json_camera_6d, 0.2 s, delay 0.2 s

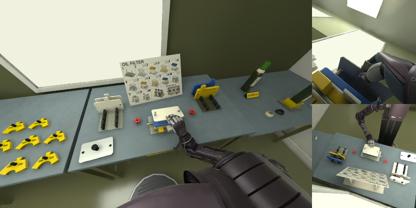R 68 78 568, -54 -59 60, -16 -63 -76, 0, tips 13 35 104, 18 46 106, 2 44 105, -11 42 102, -23 41 92. Base. Head -20 50. Camera 601, 0 -64 -77
{"arm": {"position": [0.068, 0.078, 0.568], "rotation": [-0.825, 0.507, -0.248, -0.158, -0.629, -0.762], "gripper": 0.000, "thumb": [0.013, 0.035, 0.104], "index": [0.018, 0.046, 0.106], "middle": [0.002, 0.044, 0.105], "ring": [-0.011, 0.042, 0.102], "little": [-0.023, 0.041, 0.092]}, "base": [0.000, 0.000, 0.000], "head": [-0.351, 0.873]}

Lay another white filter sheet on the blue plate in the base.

{"arm": {"position": [0.068, 0.086, 0.579], "rotation": [-0.824, 0.496, -0.275, -0.172, -0.681, -0.712], "gripper": 0.000, "thumb": [0.012, 0.072, 0.080], "index": [0.015, 0.020, 0.091], "middle": [0.004, 0.033, 0.098], "ring": [-0.010, 0.039, 0.101], "little": [-0.023, 0.040, 0.091]}, "base": [0.000, 0.000, 0.000], "head": [-0.350, 0.873]}
